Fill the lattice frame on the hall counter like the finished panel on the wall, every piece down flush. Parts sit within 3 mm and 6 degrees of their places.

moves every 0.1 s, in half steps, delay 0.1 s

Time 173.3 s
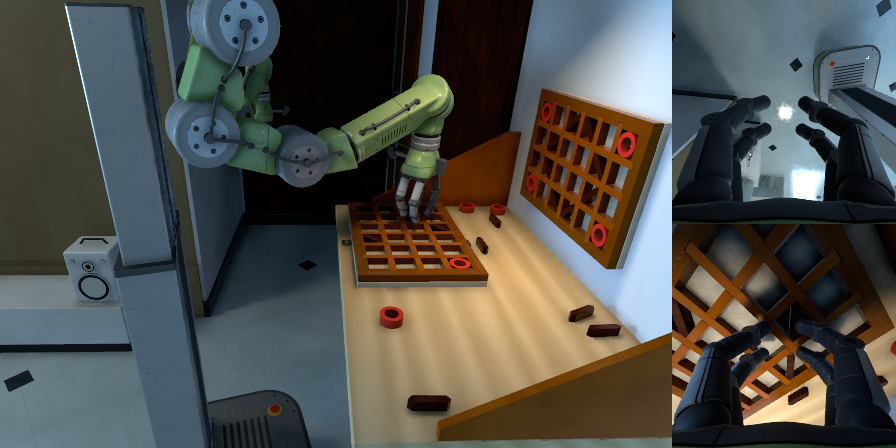C525 R552593473497600502561500579025t518479647i518521647m482521647r482472647e487551438 L444593598500600500512500401030t518523647i518477647m482477647r482523647e437557526

R530500399498476499500t500502500i500498500m500498500r500502500e504502478
R535500401498476499500m500499500r500505500
R541498404497476497500r500504500
R546498406497478497500 L498500499
R549500408497478497500r500505500
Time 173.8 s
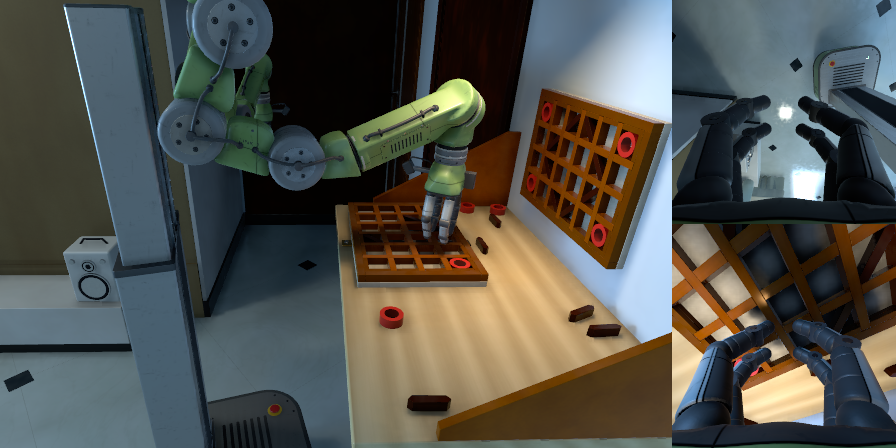C525 R560593447499600501542499591019t518482647i518518647m482518647r482477646e488550431 L444593598500600500512500401030t518523647i518477647m482477647r482523647e437557526

R552500411499478496500
R557498413499480496500
R561498414499480496500
R565498417497480497500
R568498421499480496500
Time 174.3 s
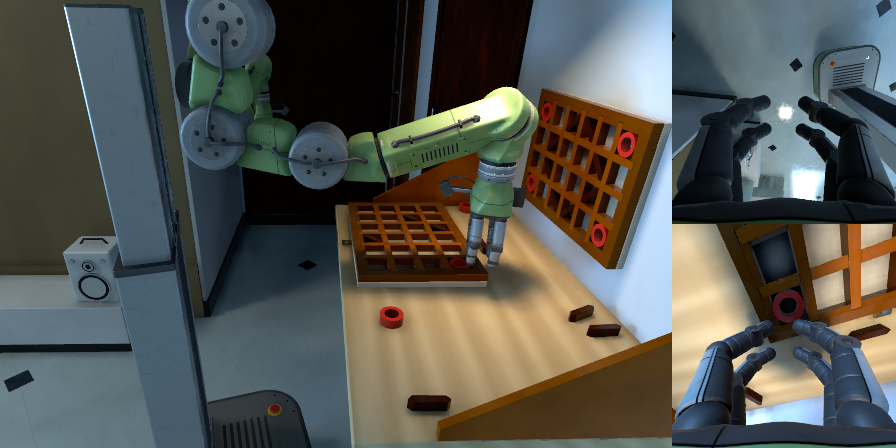C525 R576593422500600501523499597019t518482647i518518647m482518647r482482646e500547425 L444593598500600500512500401030t518523647i518477647m482477647r482523647e437557526

R569498424499482496500
R571498426499482496500
R574496427499482496500
R574496429498484494500
R577498432498484494500
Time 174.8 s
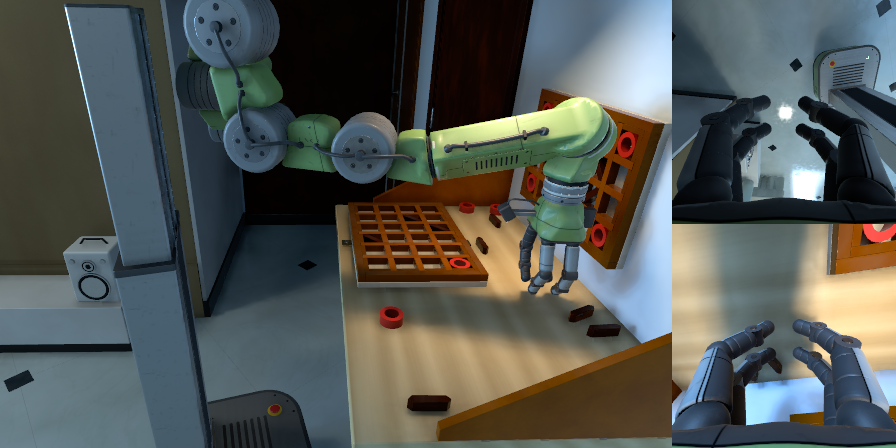C525 R595593402501600500505499600019t518482647i518518647m482518647r482482646e519540416 L444593598500600500512500401030t518523647i518477647m482477647r482523647e437557526

R574500440499484496500
R562504450499488496500
R542506468499492496500
R517504488e519500492
R502502501e504516499
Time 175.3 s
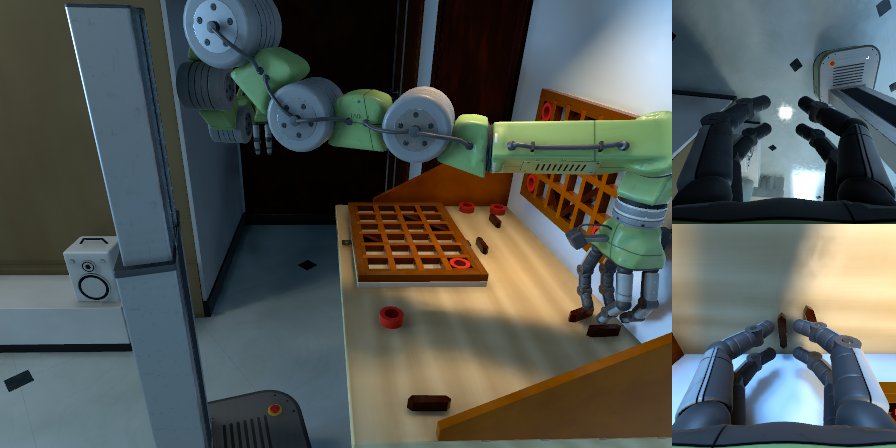C525 R613595386502600501492500600019t518482647i518518647m482518647r482482646e536529407 L445593598500600500512500401030t518523647i518477647m482477647r482523647e437557526

Re499510502
hold
hold
R498498501
hold
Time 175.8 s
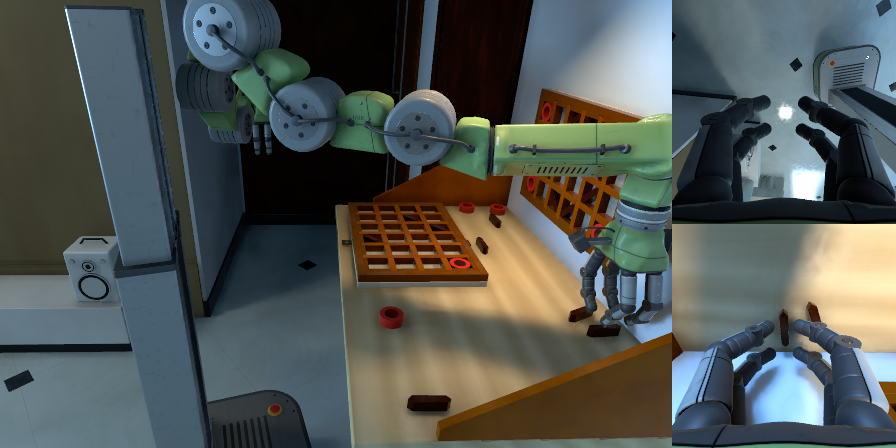C525 R613595386504600500492500600019t518482647i518518647m482518647r482482646e537530407 L444593598500600500512500401030t518523647i518477647m482477647r482523647e437557526

hold
hold
hold
R495494504
hold
hold
